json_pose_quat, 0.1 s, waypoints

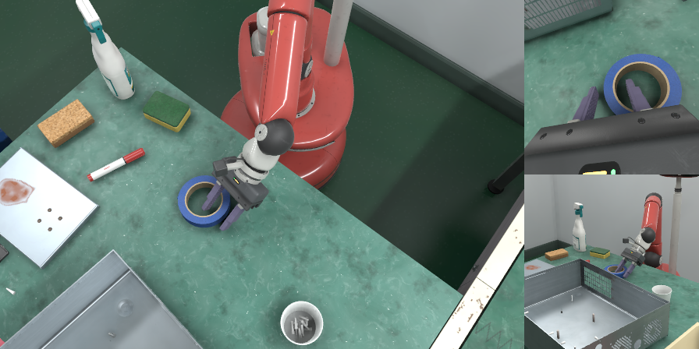R 538 -225 20, 42 -59 -69, -81 -58 0, 50. Camera 911 -165 1047, -41 4 -91, 10 99 0
{"arm": {"position": [0.538, -0.225, 0.020], "rotation": [0.178, 0.818, -0.420, 0.351], "gripper": 0.050}}

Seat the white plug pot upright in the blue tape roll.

{"arm": {"position": [0.538, -0.225, 0.028], "rotation": [0.178, 0.819, -0.418, 0.351]}}
